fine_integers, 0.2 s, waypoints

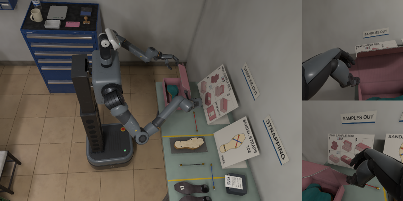R 646 -120 245, 5 64 -77, 100 -7 0, 32, tips 17 22 123, 26 71 125, 6 71 125, -13 40 67. L 578 234 234, 49 -46 -74, -87 -22 -44, 43, tips 17 -17 124, 26 -76 125, 6 -76 125, -15 -77 121. Base. Camera 79 -969 1543, 16 55 -82, 98 -16 9
64585,-11964,24468,-18917,-17549,-6869,3230,1651,2219,12331,2571,7099,12482,560,7098,12490,-1311,4020,6652,57845,23435,23363,21690,-19580,11300,4257,1692,-1693,12369,2621,-7628,12481,560,-7573,12461,-1527,-7691,12079,0,0,0

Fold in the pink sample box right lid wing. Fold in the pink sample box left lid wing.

64655,-11919,24428,-18919,-17551,-6860,3253,1631,2201,12390,2559,7151,12518,560,7053,12415,-1311,4018,6707,58079,24917,23863,21113,-18593,9736,3563,1692,-2393,12270,2621,-7428,12381,560,-7373,12361,-1550,-7648,12085,-7,0,-6
